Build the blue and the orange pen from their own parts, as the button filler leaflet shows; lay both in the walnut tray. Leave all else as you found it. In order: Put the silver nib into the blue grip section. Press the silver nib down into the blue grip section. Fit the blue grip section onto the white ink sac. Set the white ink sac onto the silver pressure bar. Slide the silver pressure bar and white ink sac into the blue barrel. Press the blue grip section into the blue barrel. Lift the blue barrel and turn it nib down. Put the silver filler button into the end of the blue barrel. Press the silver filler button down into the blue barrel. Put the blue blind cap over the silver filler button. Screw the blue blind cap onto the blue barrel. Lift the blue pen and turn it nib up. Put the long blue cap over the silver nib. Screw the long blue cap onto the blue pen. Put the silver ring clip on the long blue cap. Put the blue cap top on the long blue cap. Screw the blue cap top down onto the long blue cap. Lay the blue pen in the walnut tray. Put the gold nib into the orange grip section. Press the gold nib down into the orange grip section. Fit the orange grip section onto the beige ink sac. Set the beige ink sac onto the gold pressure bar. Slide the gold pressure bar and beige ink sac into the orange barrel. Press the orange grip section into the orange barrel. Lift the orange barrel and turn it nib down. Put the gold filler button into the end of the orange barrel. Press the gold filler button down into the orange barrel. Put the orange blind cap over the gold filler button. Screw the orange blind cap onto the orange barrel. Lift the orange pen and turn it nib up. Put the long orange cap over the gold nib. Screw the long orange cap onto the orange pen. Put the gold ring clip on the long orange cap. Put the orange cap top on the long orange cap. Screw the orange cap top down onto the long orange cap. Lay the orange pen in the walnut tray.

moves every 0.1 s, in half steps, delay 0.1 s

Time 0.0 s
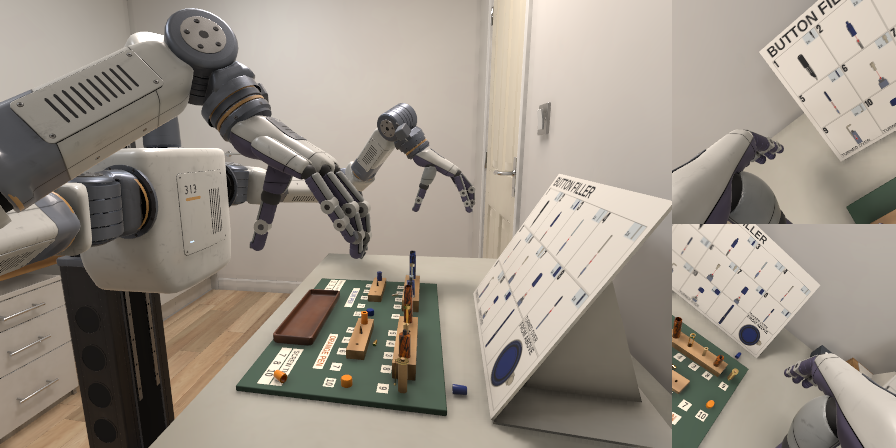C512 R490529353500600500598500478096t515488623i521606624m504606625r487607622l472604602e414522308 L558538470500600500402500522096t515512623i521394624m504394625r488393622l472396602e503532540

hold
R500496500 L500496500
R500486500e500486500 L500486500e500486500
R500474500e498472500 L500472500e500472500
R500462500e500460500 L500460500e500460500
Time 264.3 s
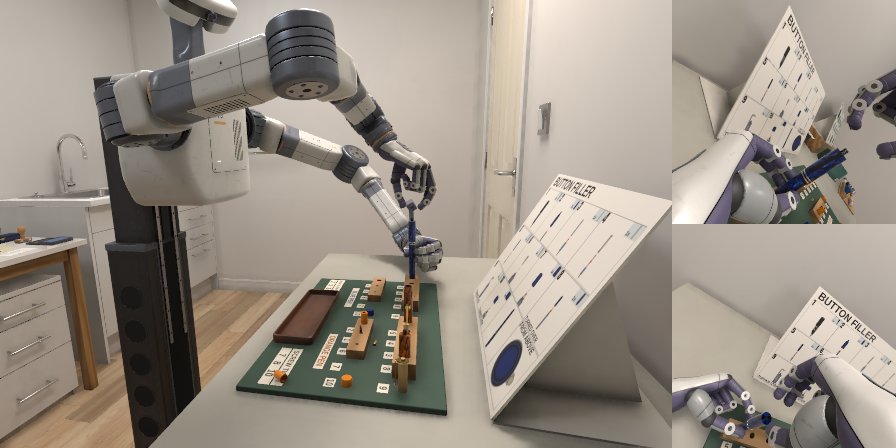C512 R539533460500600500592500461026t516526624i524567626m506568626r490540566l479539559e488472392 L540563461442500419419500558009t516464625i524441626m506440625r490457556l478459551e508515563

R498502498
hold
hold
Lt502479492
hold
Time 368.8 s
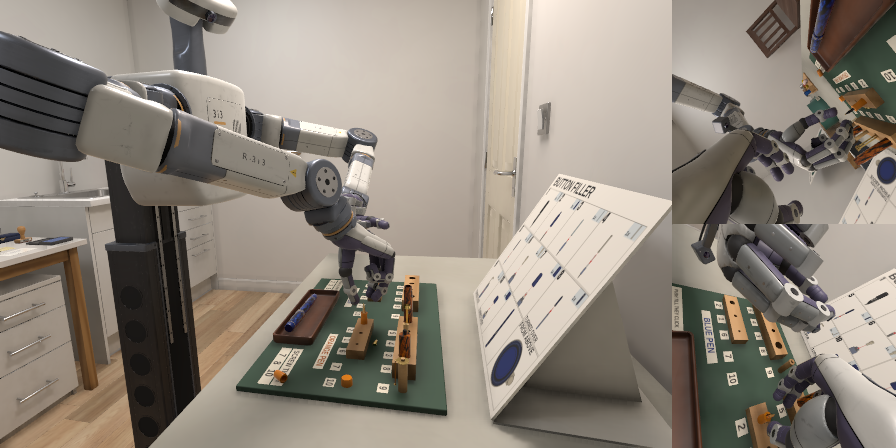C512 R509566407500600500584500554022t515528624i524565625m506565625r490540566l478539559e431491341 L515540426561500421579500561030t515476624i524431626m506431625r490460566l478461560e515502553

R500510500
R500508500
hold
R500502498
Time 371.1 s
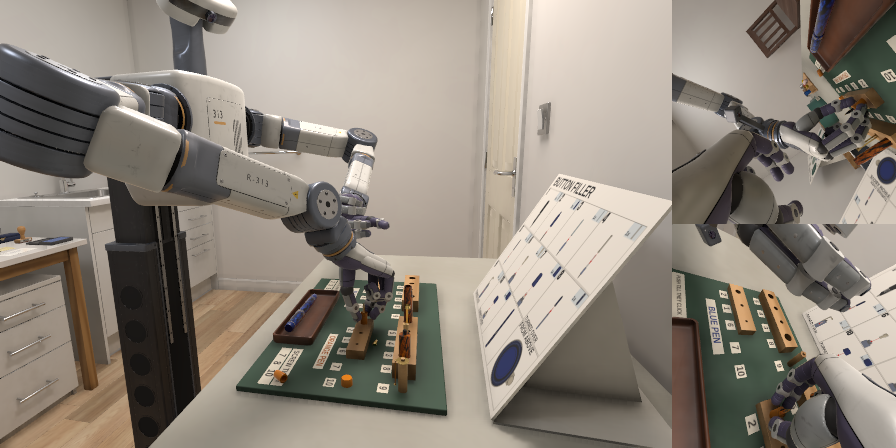C512 R508573407500600500584500554010t515534624i524558625m506560625r490540566l478539559e432494341 L515540426561500421579500561030t515476624i524431626m506431625r490460566l478461560e515502553

Rt500499500i500495500m500495500
Ri500495500m500495500
Ri500495500m500495500
Rt501505499i499499499m500500499
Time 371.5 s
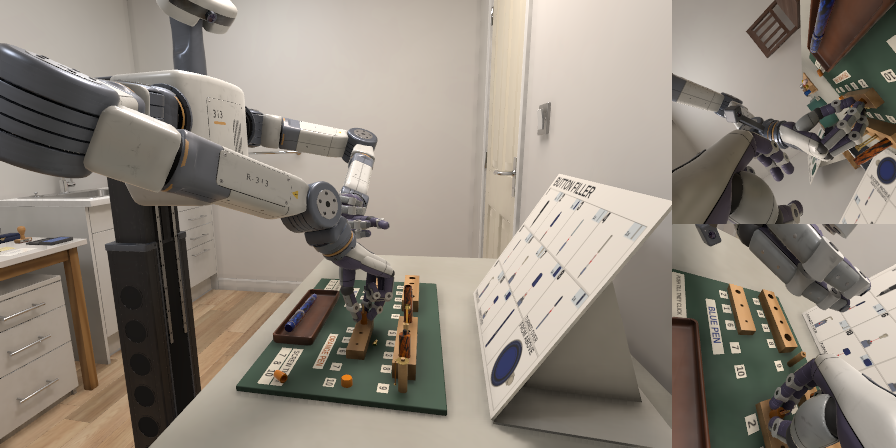C512 R509573407500600500584500554006t515533625i524553626m506555626r490540566l478539559e432494341 L515540426561500421579500561030t515476624i524431626m506431625r490460566l478461560e515502553

Rt501512497i499498498m500499498r500500498l501500498
Rt502517494i498496497m499497497r500500497
Rt501513496l501501497
Rt501508498r500500497
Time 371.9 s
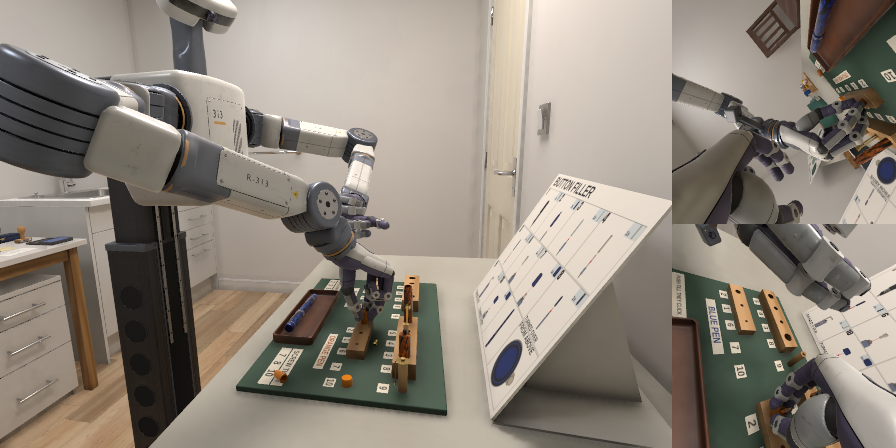C512 R508573407500600500584500554002t515538623i524554625m506556625r490540563l479539557e432494341 L515540426561500421579500561030t515476624i524431626m506431625r490460566l478461560e515502553

Rt500506498m500495498r500500497l501500498
Rl500500498
Rt501508497r500500497l500500498
hold
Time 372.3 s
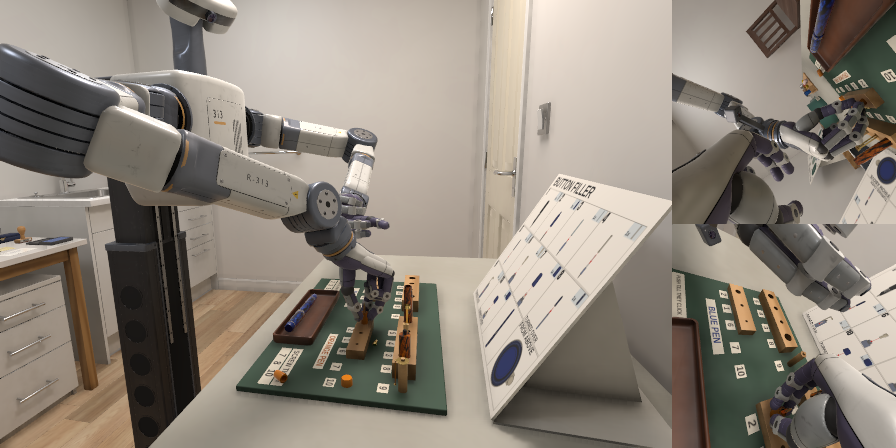C512 R508573407500600500584500554003t515536624i524553625m506555625r490540561l479540555e432494341 L515540426561500421579500561030t515476624i524431626m506431625r490460566l478461560e515502553

Rm500496499r500501497l500501498
R500498500
R500494500
R500494500t500508498m500496498r500501498l500501498
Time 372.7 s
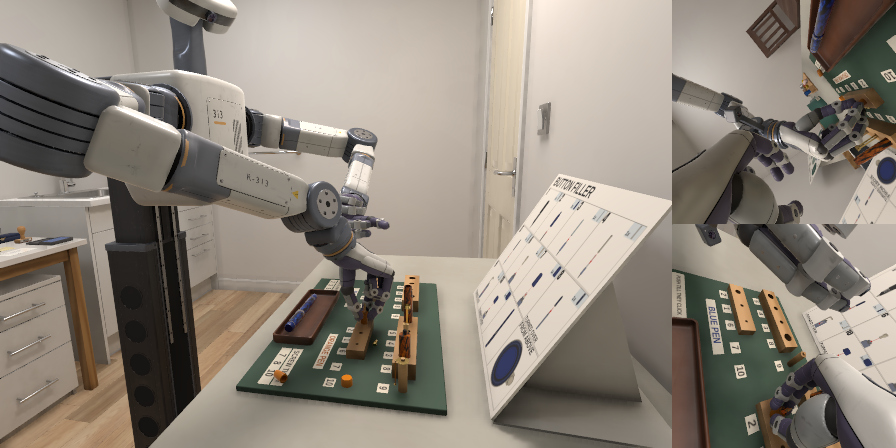C512 R509573407500600500584500554003t515537624i524553625m506556625r490541558l478541553e432494341 L515540426561500421579500561030t515476624i524431626m506431625r490460566l478461560e515502553

R500494500
Ri500498500m500494497r500501499
hold
Ri500499500m500492496r499502499
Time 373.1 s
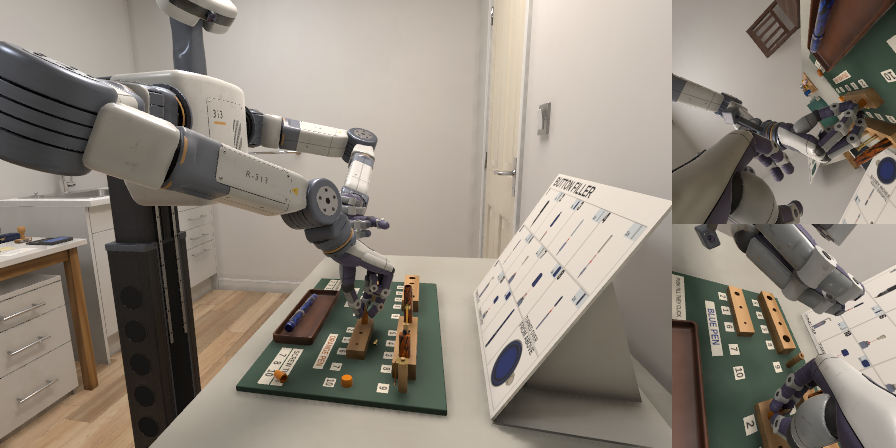C512 R509572407500600500584500554002t515538624i524551625m506557626r490542556l478542551e432494341 L515540426561500421579500561030t515476624i524431626m506431625r490460566l478461560e515502553

hold
R500500500
R500494500
R500484498
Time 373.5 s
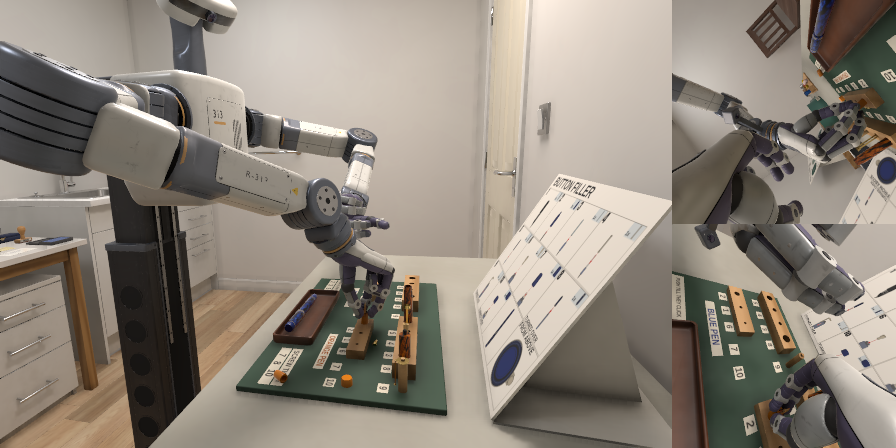C512 R508572407500600500584500554002t515537624i524551625m506557625r490543556l478542551e432494341 L515540426561500421579500561030t515476624i524431626m506431625r490460566l478461560e515502553

R505466493
R513450482
R526442461
R536446445e490472497
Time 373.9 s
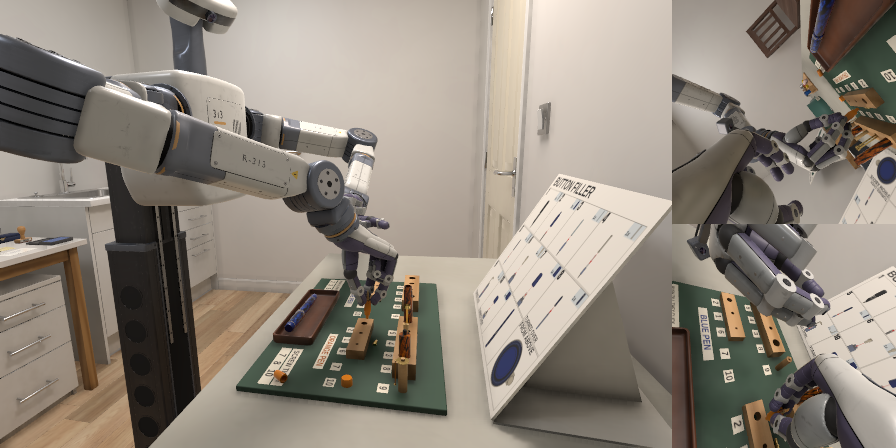C512 R510564404500600500584500554002t515537624i524551625m506557625r490543556l478542551e430491340 L515540426561500421579500561030t515476624i524431626m506431625r490460566l478461560e515502553

R546458432e496476497
R549476426
R542492435
R533502450t500508497m499492496
